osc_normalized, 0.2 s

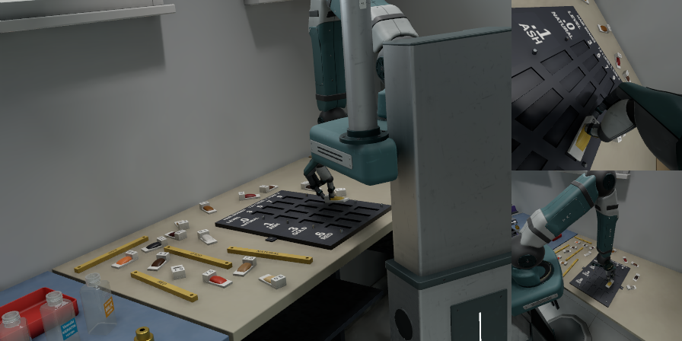R 457 15 48, -8 -30 -95, 88 43 -21, 5, tips 15 32 124, 15 61 126, 7 44 64. Base. Camera -1019 707 582, 92 -30 -26, -34 -93 -11

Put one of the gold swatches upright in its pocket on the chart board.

[0.003, -0.014, -0.011, 0.000, 0.000, 0.000, 1.00, 0.000, 0.000, 0.000, 0.000, 0.000, 0.000, 0.000, 0.000, 0.000, 0.000, 0.000, 0.000]
